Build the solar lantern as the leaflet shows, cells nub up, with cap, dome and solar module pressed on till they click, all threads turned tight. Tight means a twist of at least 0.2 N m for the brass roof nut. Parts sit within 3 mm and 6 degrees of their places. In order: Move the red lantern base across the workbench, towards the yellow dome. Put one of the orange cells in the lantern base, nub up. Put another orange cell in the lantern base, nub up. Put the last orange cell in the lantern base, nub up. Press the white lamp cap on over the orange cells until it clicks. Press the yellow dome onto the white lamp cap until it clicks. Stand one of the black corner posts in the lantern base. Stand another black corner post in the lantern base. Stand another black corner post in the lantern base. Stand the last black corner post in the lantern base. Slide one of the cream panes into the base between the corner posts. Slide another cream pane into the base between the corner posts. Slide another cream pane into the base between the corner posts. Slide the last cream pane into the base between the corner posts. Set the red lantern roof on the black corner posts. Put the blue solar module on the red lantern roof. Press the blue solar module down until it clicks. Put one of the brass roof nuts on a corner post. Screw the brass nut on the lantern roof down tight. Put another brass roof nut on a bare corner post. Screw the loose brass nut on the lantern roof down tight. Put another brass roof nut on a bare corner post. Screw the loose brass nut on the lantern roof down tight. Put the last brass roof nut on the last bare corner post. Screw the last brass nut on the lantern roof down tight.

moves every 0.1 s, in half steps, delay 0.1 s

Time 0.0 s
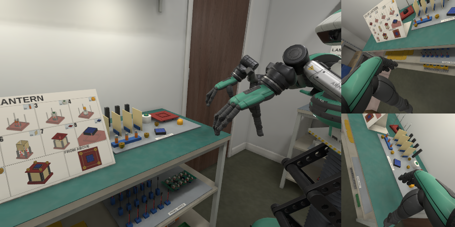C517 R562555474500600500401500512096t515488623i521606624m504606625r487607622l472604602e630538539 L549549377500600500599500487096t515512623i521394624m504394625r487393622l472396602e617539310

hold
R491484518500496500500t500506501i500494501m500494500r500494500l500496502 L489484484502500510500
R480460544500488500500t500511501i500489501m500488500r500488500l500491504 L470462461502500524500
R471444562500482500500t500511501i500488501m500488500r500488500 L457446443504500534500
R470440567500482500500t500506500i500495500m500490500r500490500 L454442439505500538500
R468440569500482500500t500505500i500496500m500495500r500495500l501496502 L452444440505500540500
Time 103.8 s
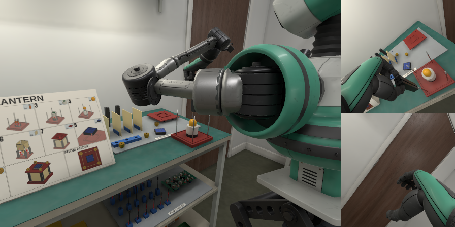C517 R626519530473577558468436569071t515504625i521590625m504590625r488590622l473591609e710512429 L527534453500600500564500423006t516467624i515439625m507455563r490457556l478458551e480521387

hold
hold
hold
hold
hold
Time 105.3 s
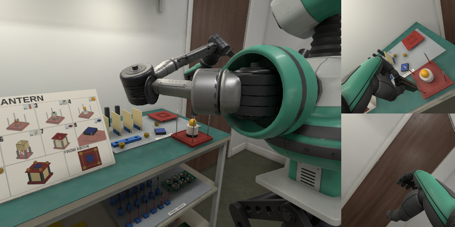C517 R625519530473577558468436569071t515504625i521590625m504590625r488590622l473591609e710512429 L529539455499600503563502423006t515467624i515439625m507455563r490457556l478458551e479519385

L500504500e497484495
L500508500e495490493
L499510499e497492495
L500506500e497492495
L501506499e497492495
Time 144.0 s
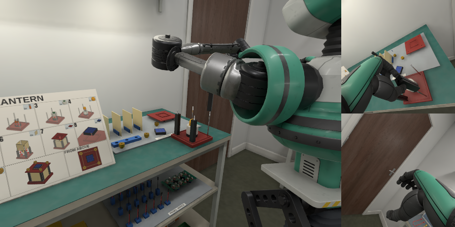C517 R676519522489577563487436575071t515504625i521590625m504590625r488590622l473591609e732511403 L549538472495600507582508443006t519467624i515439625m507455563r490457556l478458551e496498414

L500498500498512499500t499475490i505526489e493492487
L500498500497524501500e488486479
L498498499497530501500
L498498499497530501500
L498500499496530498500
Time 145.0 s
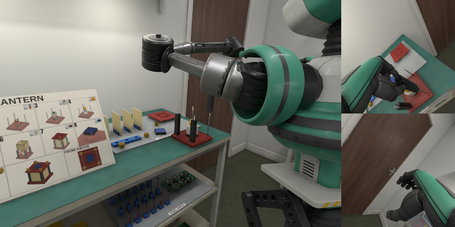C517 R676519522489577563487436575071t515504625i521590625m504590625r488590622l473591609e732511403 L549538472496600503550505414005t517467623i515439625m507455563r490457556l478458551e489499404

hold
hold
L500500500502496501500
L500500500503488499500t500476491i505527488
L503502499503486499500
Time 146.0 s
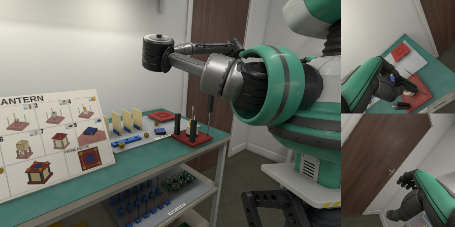C517 R676519522489577563487436575071t515504625i521590625m504590625r488590622l473591609e732511403 L549539472497600506556506418006t514468623i516439625m507455563r490457556l478458551e490499406

hold
hold
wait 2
L500496500
L500492500
Lt505475490i504526488
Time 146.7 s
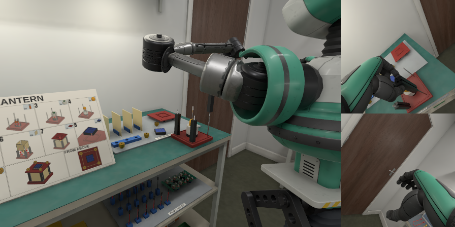C517 R676519522489577563487436575071t515504625i521590625m504590625r488590622l473591609e732511403 L549539472497600505556506417006t514468624i516439625m507455563r490457556l478458551e490499406

hold
hold
L500500500501492498500
L500500500502482496500
L500500500502478496500
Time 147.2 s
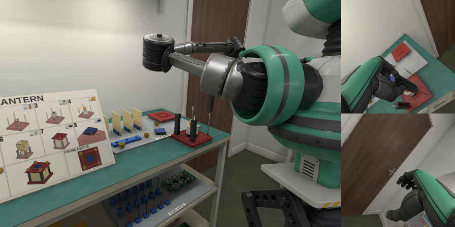C517 R676519522489577563487436575071t515504625i521590625m504590625r488590622l473591609e732511403 L549538472497600505558506419006t515468624i516440625m507455563r490457556l478458551e490498406

L500500500501480498500
L498498499499486497500
L500498500
L500498500500500500500t505474490
hold
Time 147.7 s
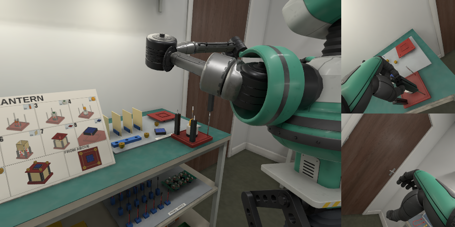C517 R676519522489577563487436575071t515504625i521590625m504590625r488590622l473591609e732511403 L549538473499600506569505428006t515468624i516440625m507455563r490457556l478458551e492498409

hold
L498500499500506500500
L498500499500510500500
L500502500500508500500
L500506500
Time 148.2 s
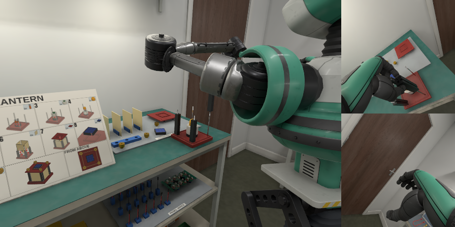C517 R676519522489577563487436575071t515504625i521590625m504590625r488590622l473591609e732511403 L549538473499600506566505425006t516468624i516440625m507455563r490457556l478458551e491498408

L500508500
L500508500
L500498500
hold
hold
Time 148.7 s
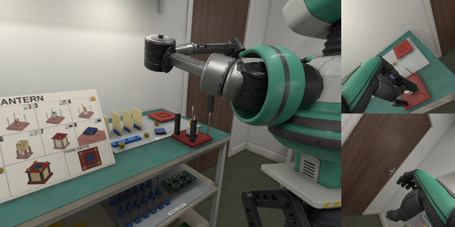C517 R676519522489577563487436575071t515504625i521590625m504590625r488590622l473591609e732511403 L549539473499600506565505424006t516468624i516440625m507455563r490457556l478458551e491499408

hold
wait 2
L500496500
L498492499
hold
hold
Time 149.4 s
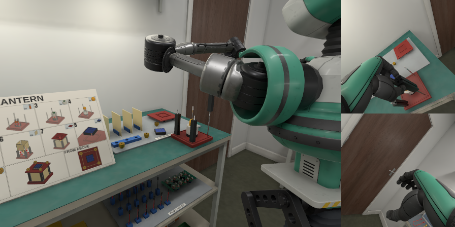C517 R676519522489577563487436575071t515504625i521590625m504590625r488590622l473591609e732511403 L549538473499600506565505424006t516468624i516440625m507455563r490457556l478458551e491499407

L501498498
hold
L500498500500502500500
L500498500499508502500
L500500500497512501500
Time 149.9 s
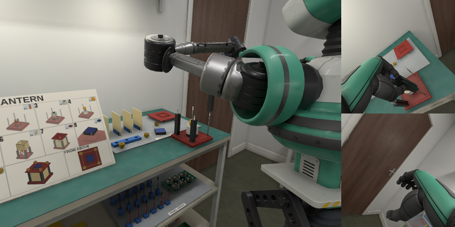C517 R676519522489577563487436575071t515504625i521590625m504590625r488590622l473591609e732511403 L549538473499600505563505423006t516468624i516440625m507455563r490457556l478458551e491499407

L501504498497508501500
L501508498
L500508500
L500508500
L500508500
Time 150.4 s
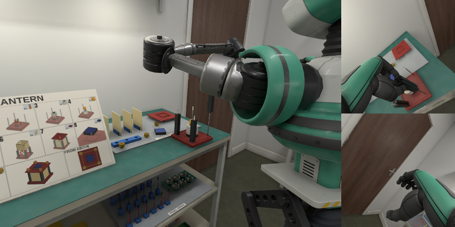C517 R676519522489577563487436575071t515504625i521590625m504590625r488590622l473591609e732511403 L549540473498600504560504420006t516468624i516440625m507455563r490457556l478458551e490500407

L500508500
hold
L501502498
hold
hold
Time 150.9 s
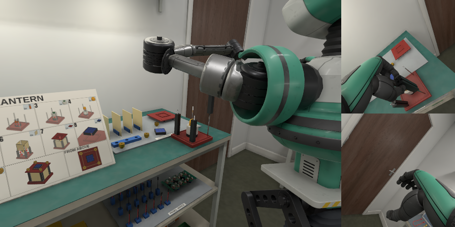C517 R676519522489577563487436575071t515504625i521590625m504590625r488590622l473591609e732511403 L549541472499600504560504420006t516468624i516440625m507455563r490457556l478458551e490500407

L500526500
L500554500
L500566500
L497566501e496520500
L498566499e497518501
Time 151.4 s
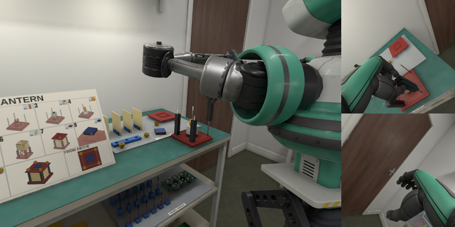C517 R676519522489577563487436575071t515504625i521590625m504590625r488590622l473591609e732511403 L549554473499600504560504420006t517468624i516440625m507455563r490457556l478458551e490505407

L500566500
L501562498
L498556499
L500540500
L500524500t501480493i503520492
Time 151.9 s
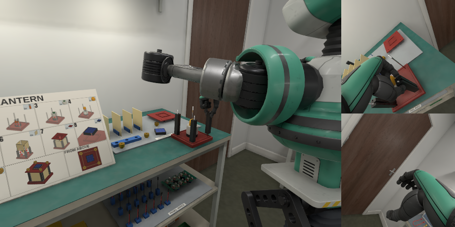C517 R676519522489577563487436575071t515504625i521590625m504590625r488590622l473591609e732511403 L549569473499600504560504420006t517468624i516440625m507455563r490457556l478458551e490511409

L500510500t500493498i501507498
Lt500501500i500499500
Lt500501500i500499500
Lt500501500i500498500
Lt500502500i500498500
Lt500505500i500494500m500500502r500501501l500501501
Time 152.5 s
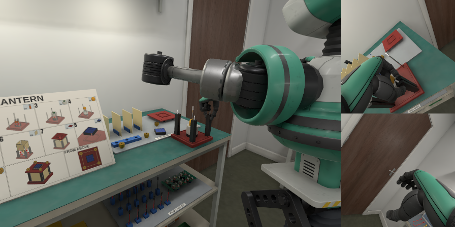C517 R676519522489577563487436575071t515504625i521590625m504590625r488590622l473591609e732511403 L549570473499600504560504420010t516471624i516437625m507455563r490457556l478458551e490511409

Lt500512500i500489500m500500504r500501502l500500503
Lt499509500m500500506r500502506l501502505
Lt499505500m499500506r500501504l500501503
Lm499500506l501503504
Lm500501505r500502503l501501503
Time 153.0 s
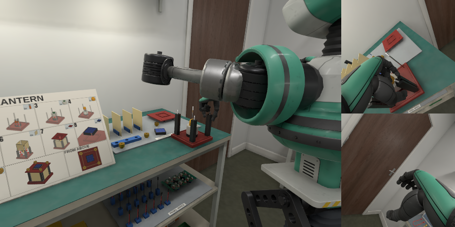C517 R676519522489577563487436575071t515504625i521590625m504590625r488590622l473591609e732511403 L549570473499600504560504420025t515481624i516426625m506456571r490459561l478461556e490511409

Lr500502503
Lr500501503
Lm500500501l500500501
Lr500499501l500500501
Lr500499501l500500501
Lr500499501
L504500500496500500500r500500501
L508502502492508498500r500500501
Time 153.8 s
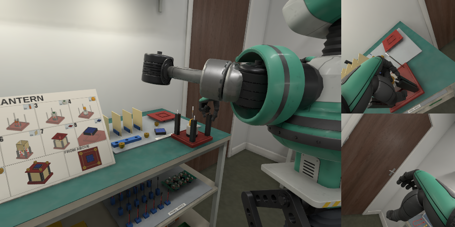C517 R676519522489577563487436575071t515504625i521590625m504590625r488590622l473591609e732511403 L549570473499600504560504420025t515481624i516426625m506456574r490460565l479461559e490511409

L505502503494544499500e483496471
L502500501496584498500
L499498497501604498500
L498494499503606499500e463506414
L500496500503602499500
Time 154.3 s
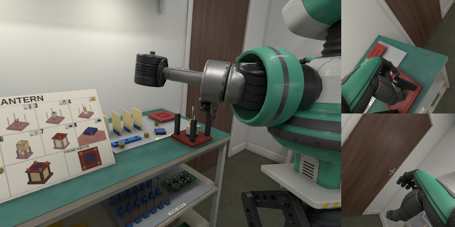C517 R676519522489577563487436575071t515504625i521590625m504590625r488590622l473591609e732512403 L550571473499600499515499401025t515481624i516426625m506456574r490460566l479461559e484512398

L501496503501596498500
L500500500501590498500
L499498502502586496500
L497498501502578496500
L500498500502550496500e504498511
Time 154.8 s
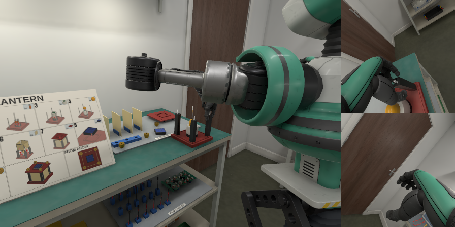C517 R676519522489577563487436575071t515504625i521590625m504590625r488590622l473591609e732512403 L550571473499600500430499429025t515481624i516426625m506456574r490460566l479461559e481514390

hold
hold
hold
hold
hold
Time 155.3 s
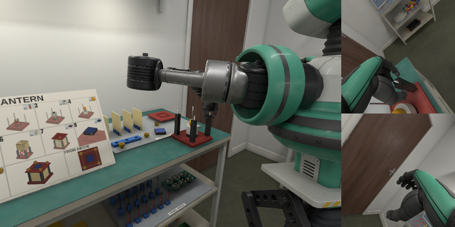C517 R676519522489577563487436575071t515504625i521590625m504590625r488590622l473591609e732511403 L550571473500600500420501440025t515481624i516426625m506456574r490460566l479461559e481513391

L497500501
L497500501499500502500
hold
hold
L499500497500492500500
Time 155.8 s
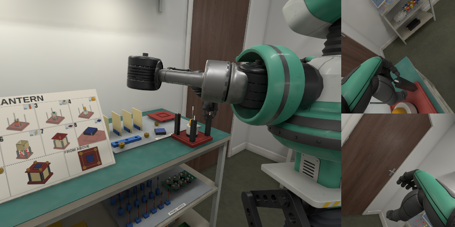C517 R676519522489577563487436575071t515504625i521590625m504590625r488590622l473591609e732511403 L550571473500600500420500440025t515481624i516426625m506456574r490460566l479461559e481513391

L499500497501486498500t500497500i500503500
L501500498t500495500i500505500
Li499505500
Lt499496500i499505500
L500500500t500497500i500505500
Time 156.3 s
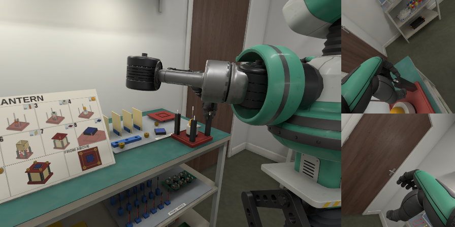C517 R676519522489577563487436575071t515504625i521590625m504590625r488590622l473591609e732511403 L550571473500600500424500435018t515476624i515430626m506456574r490460566l479461559e481513390

Lt500497500i500506500
Lt500496500i500506500
Lt500496500i500506500
Lt500496500
Lt500496500i500501499
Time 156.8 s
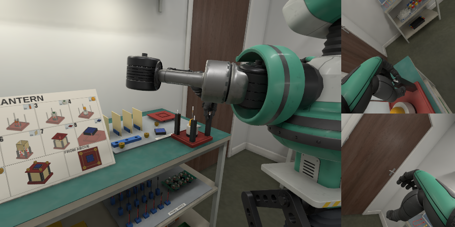C517 R676519522489577563487436575071t515504625i521590625m504590625r488590622l473591609e732511403 L550571473500600500424501435009t515471624i515437626m506456574r490460566l479461559e481513390

Lt500496500
Lt500499500i501504499
Lt500490497i502515496m500500498r500500499l500500499
Lt501481493i504525491m500500497r500500497l501500497
Lt503474489i506530487m500500497
Lm500500497r500500497
Lm500500497r500500497l501500497
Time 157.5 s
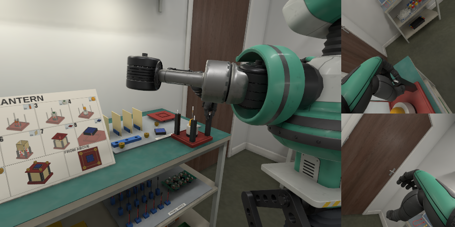C517 R676519522489577563487436575071t515504625i521590625m504590625r488590622l473591609e732511403 L550571473500600500424501435005t515468624i515439625m507456571r490460563l479461557e481513390

Lm500500497
Lm500500497r500500497
L499498497499496502500m500500497r500500497l500500498
L499498497499484502500
L498496499500470500500m500500497r499499498l500499498
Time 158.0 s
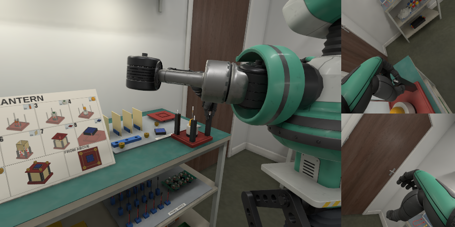C517 R676519522489577563487436575071t515504625i521590625m504590625r488590622l473591609e732511403 L550571473500600500427500432005t516467624i515439625m507456567r491460559l479461553e481513390

L498494499500462500500
L499494497500460500500
L499494497500460500500m500499498r500499499l500499499
L498496499500460500500
L498496499499460502500
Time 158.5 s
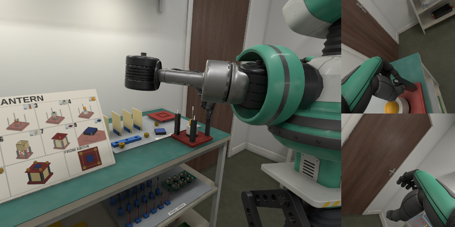C517 R676519522489577563487436575071t515504625i521590625m504590625r488590622l473591609e732511403 L550570473500600501455501411006t516467624i515439625m507455563r490459557l479459552e480513388

L499498497499462502500t502475490r500499499l500499499
L499498497500462500500e506492514
L499498497498462499500
L498500499497460501500r499498499
L499500497499460502500
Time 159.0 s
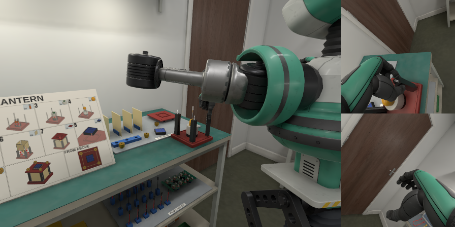C517 R676519522489577563487436575071t515504625i521590625m504590625r488590622l473591609e732511403 L549570473500600500489500401006t516468624i515439625m507455563r490458556l478458551e482512392

L499498497499462502500
L498500499500462500500
L498500499500462500500
L499500497499462502500
L499500497497460501500e516488535
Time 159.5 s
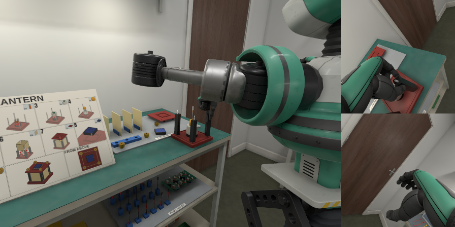C517 R676519522489577563487436575071t515504625i521590625m504590625r488590622l473591609e732511403 L549570473500600501521501402006t517468624i515439625m507455563r490457555l478458551e484511397

L498500499498460499500
L498498499500462500500
L499500497499462502500
L499500497499462502500
L498498499499464502500
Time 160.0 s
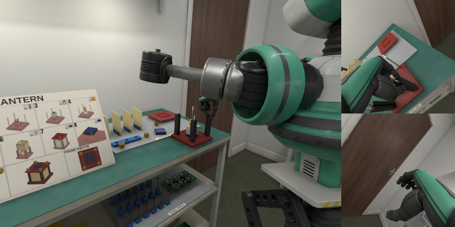C517 R676519522489577563487436575071t515504625i521590625m504590625r488590622l473591609e732511403 L549570473500600501557501418006t517468624i515440625m507455563r490457555l478458551e489510408

L498498499500476500500
Lt500474489
hold
hold
L500498500501510503500
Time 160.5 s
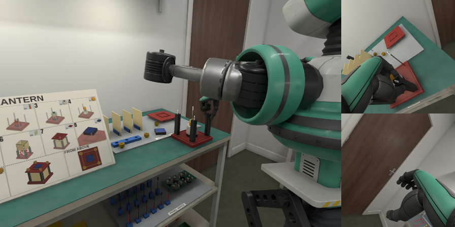C517 R676519522489577563487436575071t515504625i521590625m504590625r488590622l473591609e732511403 L549570473500600501565501424006t517468624i515440625m507455563r490457555l478458551e491510411

L500496500502518505500
hold
hold
L498498499499502502500
hold
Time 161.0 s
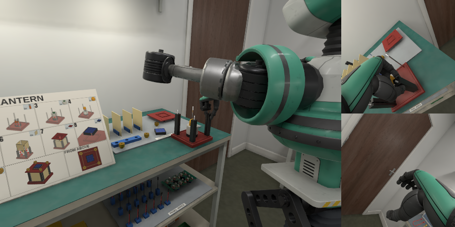C517 R676519522489577563487436575071t515504625i521590625m504590625r488590622l473591609e732511403 L549570473497600501559503419006t516468624i515440625m507455563r490457555l478458551e490510410

L499498497500500500500
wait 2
L496500500
L495504502
L495508502e498496499
L496514500
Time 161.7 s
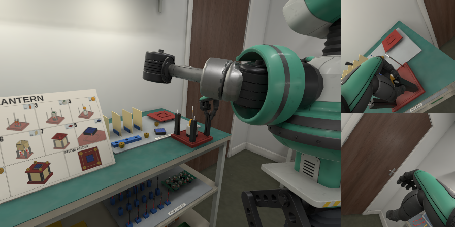C517 R677519522489577563487436575071t515504625i521590625m504590625r488590622l473591609e732511403 L549570473497600501559503419006t516469624i516440625m507455563r490457555l478458551e490510410

L498510499
L503504499499500497500
hold
hold
hold
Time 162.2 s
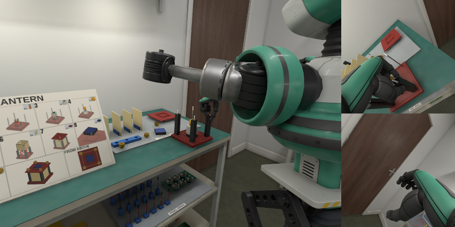C517 R676519522489577563487436575071t515504625i521590625m504590625r488590622l473591609e732512403 L549572473498600501559502419006t515469624i516440625m507455563r490457555l478458551e490510410

Lt501479493i504521492
Lt500493498i501507498
Lt500501500i500499500
Lt500501500
Lt500502500i499499500
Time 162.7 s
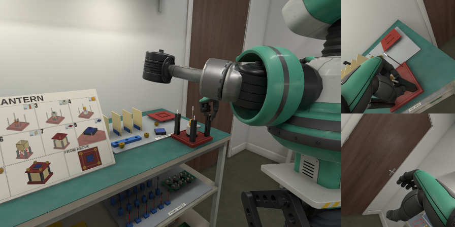C517 R676519522489577563487436575071t515504625i521590625m504590625r488590622l473591609e732512403 L549572473498600501559502419009t515470624i516438626m507455563r490457555l478458551e490510410

Lt500502500i499498500
Lt500505500i499494500m500500502r500501501l500501501
Lt501505500i500493499m500499504r500501502
Lt500503500m500501506r500502506l500501504
Li500498500m500503506r500501504l501503505
Lm499502505r500501507l501501506
